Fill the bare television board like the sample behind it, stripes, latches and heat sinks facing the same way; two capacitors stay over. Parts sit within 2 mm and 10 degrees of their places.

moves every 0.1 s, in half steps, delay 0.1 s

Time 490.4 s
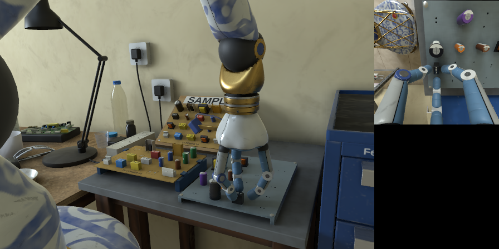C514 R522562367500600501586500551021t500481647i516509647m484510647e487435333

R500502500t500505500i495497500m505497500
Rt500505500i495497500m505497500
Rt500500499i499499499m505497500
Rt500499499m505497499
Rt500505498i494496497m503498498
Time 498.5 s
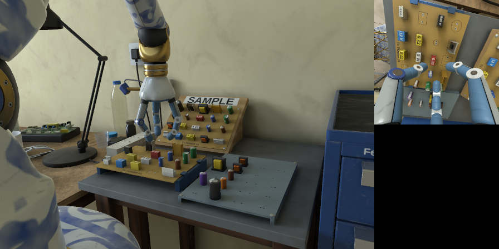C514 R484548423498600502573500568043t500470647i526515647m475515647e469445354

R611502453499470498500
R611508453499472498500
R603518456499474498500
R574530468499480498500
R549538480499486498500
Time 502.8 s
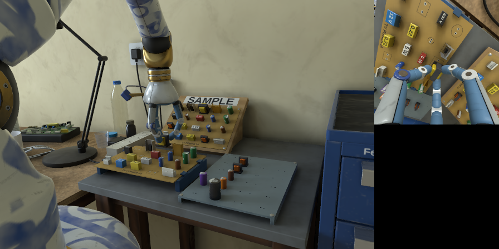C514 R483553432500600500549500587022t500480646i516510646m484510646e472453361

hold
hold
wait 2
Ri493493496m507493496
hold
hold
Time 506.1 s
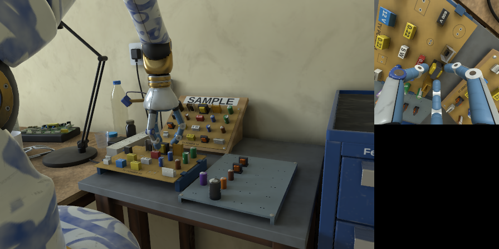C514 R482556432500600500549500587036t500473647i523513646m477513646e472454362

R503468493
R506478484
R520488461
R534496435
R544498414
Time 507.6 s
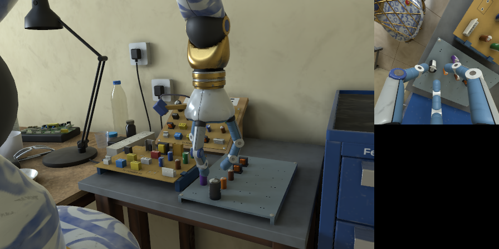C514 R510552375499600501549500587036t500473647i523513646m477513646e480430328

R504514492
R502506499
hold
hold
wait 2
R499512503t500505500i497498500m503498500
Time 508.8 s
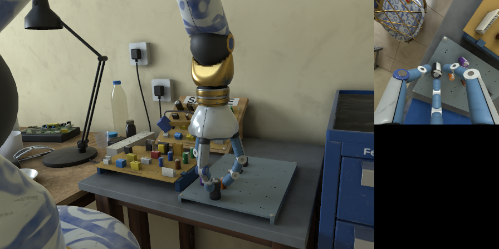C514 R511559374500600500549500587027t500479647i520511646m481511646e484433331

Rt500505500i497498500m504498500
Rt500499500i497498501m501499500
Rt500499500i497498501m499500500
Ri496498500
Rt500505498i497499498m505497498
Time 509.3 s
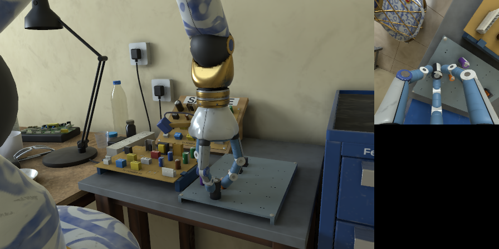C514 R511560374500600500549500587021t500482647i516509647m483510647e484433331

Rt500509497i493497496m509495496
Rm510495496
R500498500i494496496
R500494500t500506497
R500484500m508494496
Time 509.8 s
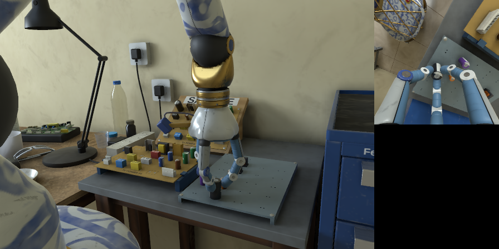C514 R511559374500600500549500587018t500484647i515508646m484510647e484433331

R498468501
R496452505
R486444522
R470446541
R451462568i494497498
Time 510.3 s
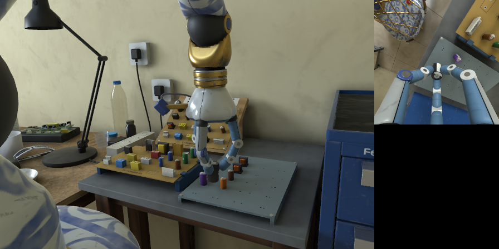C514 R509550376500600500549500587018t500484646i515508645m484510646e479429327

R438478587
R433490597
R433496597
R431500596t500507497i492497496m509494495
R430500597t500508497i491496496m511493495
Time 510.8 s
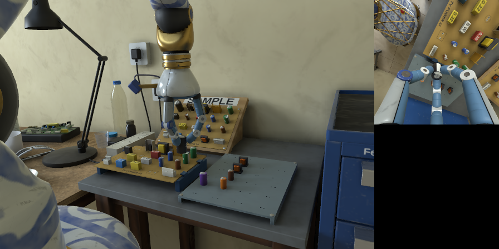C514 R493544399500600499549501587018t500484646i515508646m484510647e474433337

R430500597i490495495m512492494
R431500596t500508496
R431500596
R433502595
R439510586
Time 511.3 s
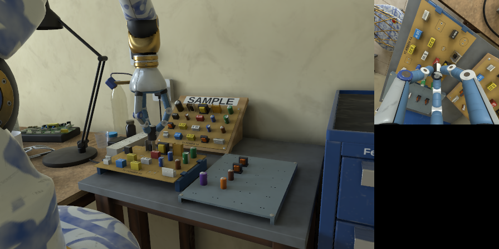C514 R474543426500600499549501587017t500484646i515508646m484510646e468444354

R450518574
R469530547
R485538524
R496530508t500507497i492497497m510493495
R500518500t500506498i494498498m508494496
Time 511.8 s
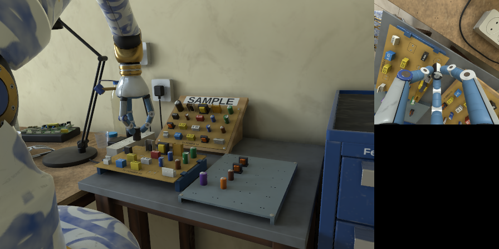C514 R462550443500600499549500587017t500484646i515508646m484510646e462459367

R502508499
hold
hold
hold
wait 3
R499502498
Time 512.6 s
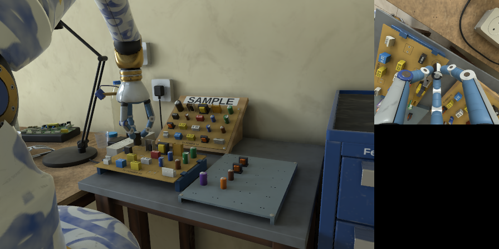C514 R462552443500600500549500587018t500484647i515509646m484510646e463460367

R498506497502504499500
R499508498
R499508498
R500506500
R500506500
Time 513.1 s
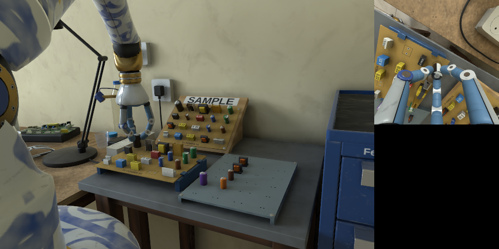C514 R462554443501600501550499586018t500484647i515509646m484510646e462460367

R500506500
R500506500
R500504500
hold
hold
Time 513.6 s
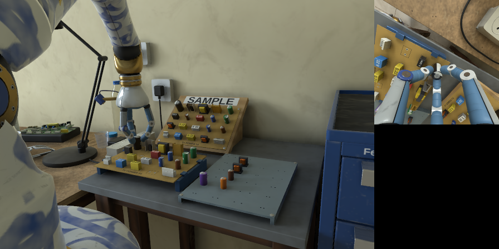C514 R462556443501600501550499586018t500484647i515509646m484510646e462460368

Rt500505498i495498498m507496497
Rt500502499i498499499m502499499
Rt500499500i501500500m499500500
Rt500498500i501501500m499500500
Rt500498500i502501500m499500500
Rt500498500i502501500m498501500
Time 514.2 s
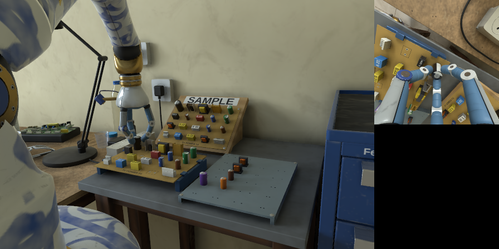C514 R462556443501600501550499586021t500482647i516509647m483511647e462460368

Rt500494500i505503500m495503500
Rt500493500m495502500
Rm497501500
hold
hold
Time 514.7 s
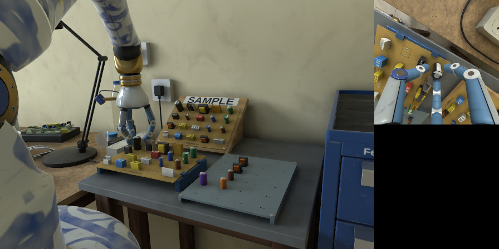C514 R462556443501600501550499586034t500475647i521512647m478513647e462460368

R500494500
R500486500
R502474499
R507464496
R526466488
R549474480
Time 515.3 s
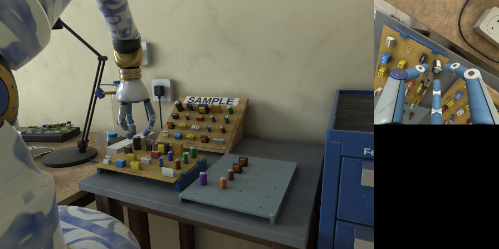C514 R463551442501600501550499586034t500475647i521512647m478513647e462458366

R577486468
R598496459
R607500455498498501500
R609498454
R609498452
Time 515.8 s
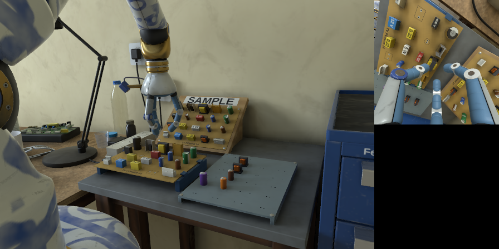C514 R484547433500600501550499587034t500475647i521512647m478513647e473451359

R611500453
R611502453
R609504454
R606516454499498498500
R601532457
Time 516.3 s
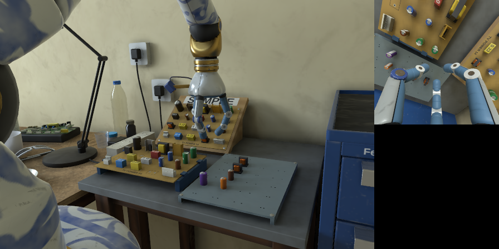C514 R515548420500600501550500587034t500475647i521512647m478513647e486450352

R577544468
R547546481500500500500
R521536491
R507522496e512510499
R500508500
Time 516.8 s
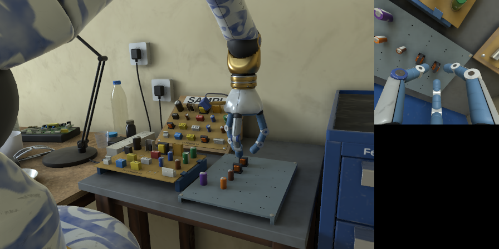C514 R532558412499600500549500587034t500475647i521512647m478513647e496456352

hold
hold
hold
hold
R500510500t500506500i496498500m505497500
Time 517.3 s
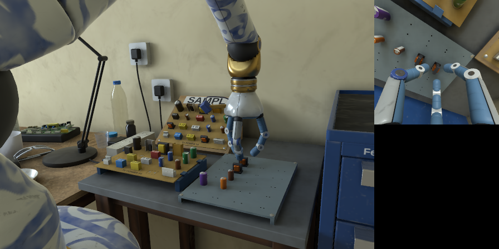C514 R533559412500600500549500587034t500475647i521512647m478513647e497456351

R500520500
R500520500t500506500i496498500m505497500
R500514500t500506500i496498500m505497500
Rt500506500i496498500m505497500
R500502500t500506500i496497500m505497500
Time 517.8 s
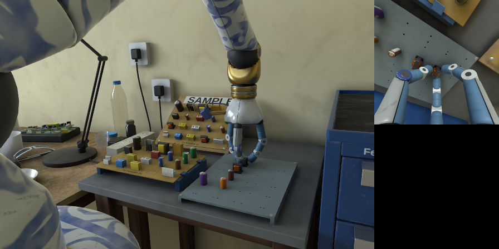C514 R533563412500600500549500587020t500483647i516510647m484509647e498458353

Rt500501500i496497500m501499500
Rt500502499i499499500m503498499
Rt500506497i495497497m507496496
Rt500510496i491495495m511493494
Rt500511495i489494494m513492493
hold
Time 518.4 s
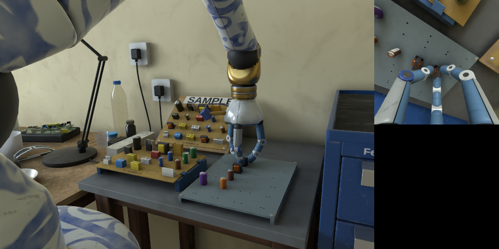C514 R533563412500600500549500587015t500485647i514508647m487509647e498458353

hold
R500498500m511491493
R500492500i490493494
R500484500
R500468500
R494454499
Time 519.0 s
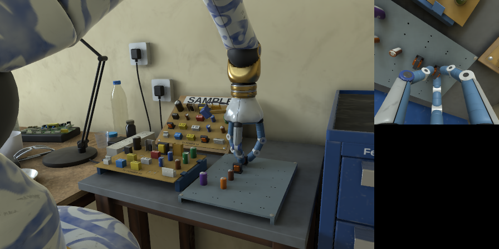C514 R533562412500600500549500587014t500486647i513508646m487508647e498458352

R477450494
R455452489
R427466484
R407482480
R399494478
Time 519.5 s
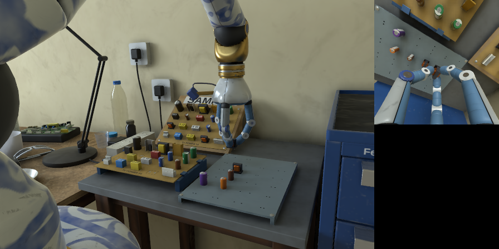C514 R523550410500600500549499587014t500486647i513508646m487508647e490447347

R398498476
R398498476
R398500476
R398504476
R406510478
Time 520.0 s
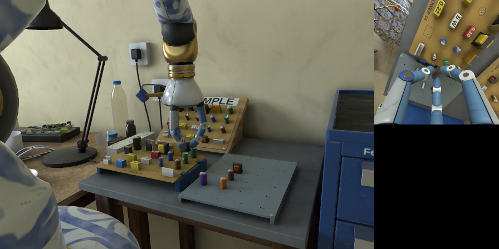C514 R495549404500600501549499587014t500486647i513508646m487508647e477437342

R431522483i491493495m510491494
R457530490
R478528495
R493518500
hold
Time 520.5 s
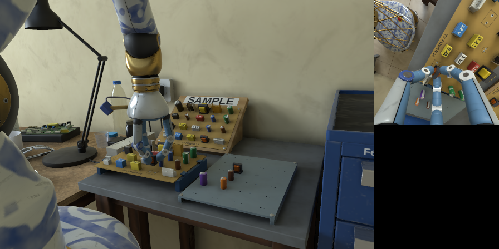C514 R478555400500600500549500587014t500486647i513508646m487508647e470436343

hold
hold
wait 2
Rm510490494
hold
hold
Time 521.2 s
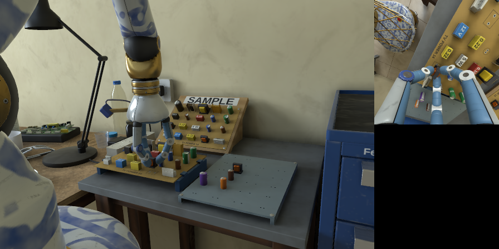C514 R478556400500600500549500587014t500486647i513508646m487508647e470436343

R499502498
R501506497500502500500
R501510497
R500508500
R500506500
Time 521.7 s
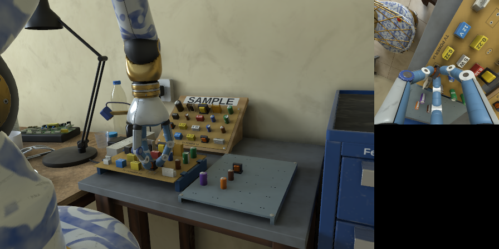C514 R478558400500600500550500587014t500486647i513508646m487508647e470436344

R500506500
R500506500
R500506500
hold
R500502500
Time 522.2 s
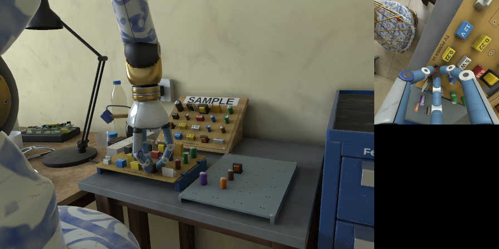C514 R478560400500600500550500587014t500486647i513508646m487508647e471437345

hold
hold
Rt500508497i494495497m507492496
Rt500503499i498498499m502497499
Rt500499500i501500500m499500500
Rt500499500i501501500m499501500
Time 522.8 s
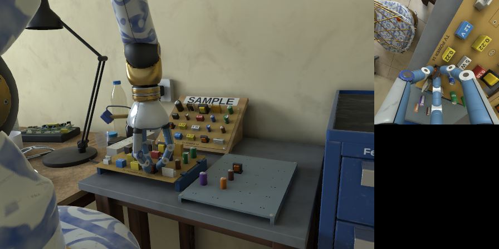C514 R478560400500600500550500587015t500485647i514508646m486508647e471437345

Rt500498500i502501500m498501500
Rt500498500
Rt500494499i505502499m495502499
Rt500492499i507504500m493503499
Ri505503500
Rm497502500
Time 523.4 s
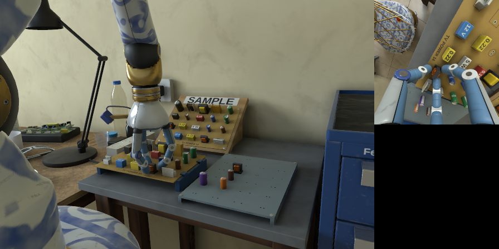C514 R478560400500600500550500587027t500478647i519511646m482510646e471437345

R500498500
R500494500
R502488499
R510476501
R524466501
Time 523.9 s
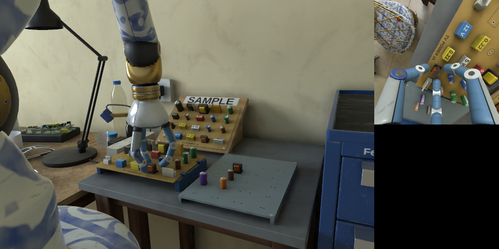C514 R478558400500600500550500587033t500475647i521512646m479512646e471437344

R552470502
R577480504
R594490508
R600498506
R601500505
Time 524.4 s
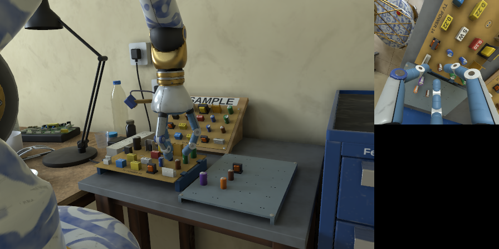C514 R494552401500600500550500587033t500475647i521512646m479512646e477437342

R600500506
R598504507
R593512506502498499500
R570522504
R544530502
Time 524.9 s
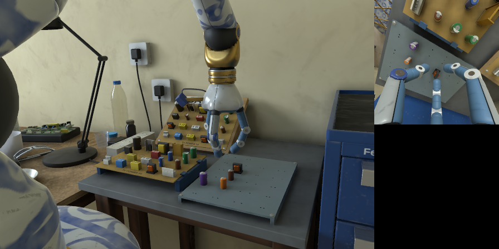C514 R521553403499600500549500587033t500475647i521512646m479512646e490444344

R520526501
R507518500
R500508500
hold
hold
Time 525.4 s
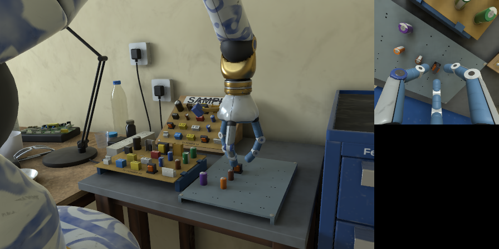C514 R527559403500600500549500587033t500475647i521512646m479512646e494449346

hold
hold
R500510500t500505500i496498500m504498500
R499520498
R499520498497500499500t500505500i496498500m504498500
R502514499t500505500i496498500m504498500
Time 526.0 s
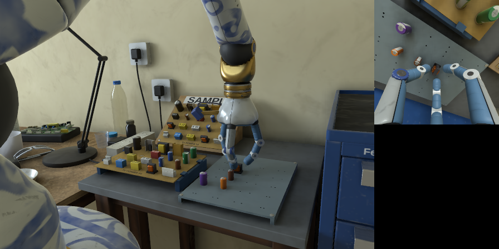C514 R527561403500600500549500587027t500478647i519511646m481511646e494449347

Rt500505500i496498500m504498500
R500502500t500505500i496497500m504497500
Rt500505500i496497500m504497500
Rt500501500i500499500m500499500
Rt500503498i496497498m504497498
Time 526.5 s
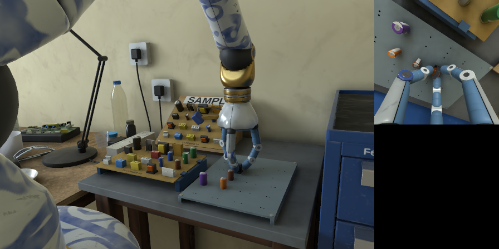C514 R527563403500600499549501587016t500485647i514509647m486509647e495451348

Rt500507496i492495495m509495495
Rt500509496i489494494m511494494
hold
Rt500508496i491494495
R500498500
R500494500
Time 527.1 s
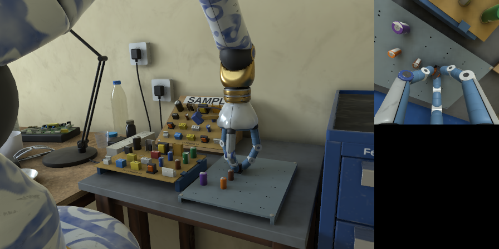C514 R527563403500600499549501587014t500485646i513508646m487508646e495451348

R500486500
R500468500
R494454502
R474448508
R448452515
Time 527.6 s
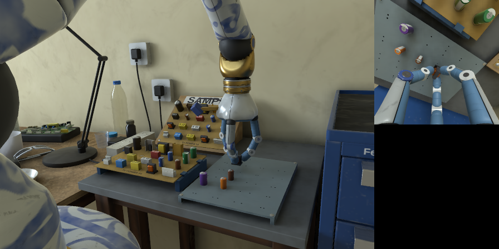C514 R527557403500600500549500587014t500485646i513508646m487508646e493448346

R417468524500500500500
R396484531
R386492535m509493495
R384498536
R384500536
